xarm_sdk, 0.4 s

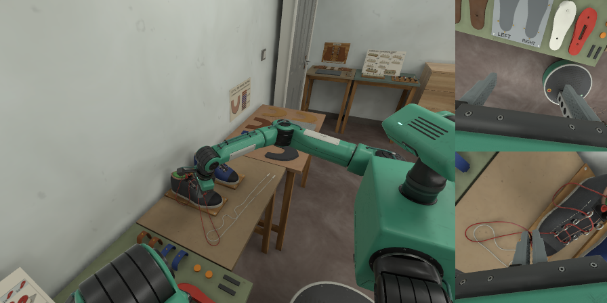R 720 1 150, 28 -5 -96, 72 -65 24, 5. L 456 533 367, 0 0 -100, 0 -100 0, 110. Base. Camera 314 599 817, 35 -76 -54, -91 -41 -2
right.set_servo_cartesian([719.8, 1.0, 150.3, 166.0, -8.4, 49.9])
right.set_gripper_position(42)
left.set_servo_cartesian([455.8, 533.3, 367.2, 179.9, 0.1, 0.0])
left.set_gripper_position(850)
base.move(0.0, 0.0, 0.0)

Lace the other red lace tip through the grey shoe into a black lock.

right.set_servo_cartesian([752.7, -45.7, 128.8, 152.4, -14.9, 81.4])
right.set_gripper_position(0)
left.set_servo_cartesian([455.8, 532.9, 367.3, 179.9, 0.1, 0.0])
base.move(0.0, -0.1, 0.0)
